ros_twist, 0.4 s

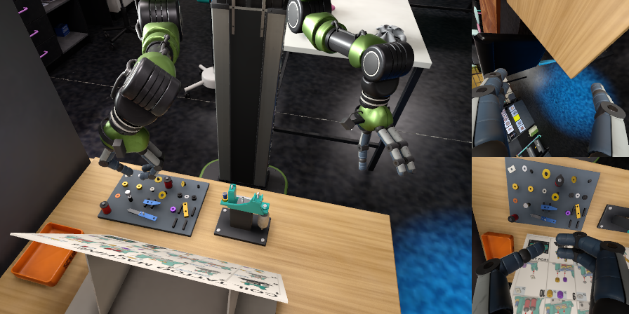R 564 -130 1020, 0 -1 -100, -21 98 -1, 15, tips 0 -17 129, 12 16 130, -12 16 131. L 414 403 1008, 61 33 -72, -63 -34 -69, 126, tips 0 75 145, 12 -74 147, -12 -74 147. Base. Camera 952 165 1533, -68 -13 -72, -20 98 1

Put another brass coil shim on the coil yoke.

right_twist: {linear: {x: -0.108, y: 0.052, z: -0.120}, angular: {x: -0.04, y: -0.03, z: 1.56}}
right_gripper: {position: 0.012}
right_thumb: {thumb_x: 0.000, thumb_y: 0.000, thumb_z: 0.000}
right_index: {index_x: 0.000, index_y: 0.000, index_z: 0.000}
right_middle: {middle_x: 0.000, middle_y: -0.003, middle_z: -0.001}
left_twist: {linear: {x: -0.001, y: 0.000, z: 0.000}, angular: {x: 0.00, y: 0.00, z: 0.00}}
left_gripper: {position: 0.126}
left_thumb: {thumb_x: 0.000, thumb_y: 0.000, thumb_z: 0.000}
left_index: {index_x: 0.000, index_y: 0.000, index_z: 0.000}
left_middle: {middle_x: 0.000, middle_y: 0.000, middle_z: 0.000}
cmd_vel: {linear: {x: 0.000, y: 0.000}, angular: {z: 0.000}}
